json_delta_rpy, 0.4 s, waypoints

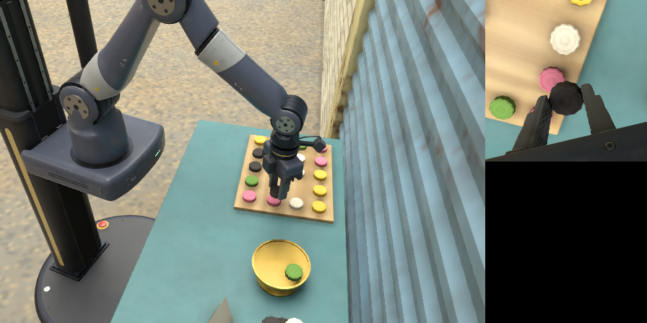R 550 46 82, 0 1 -100, 74 -68 0, 36. Base. Camera 699 -669 792, -25 71 -65, 93 37 5

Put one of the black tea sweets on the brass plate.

{"arm": {"position": {"x": 38.3, "y": -113.5, "z": 14.2}, "rotation": {"roll": -0.4, "pitch": 0.0, "yaw": -12.1}, "grip": 0.30}, "base": {"forward": 0.2, "left": 0.2, "turn_left": 0.0}}
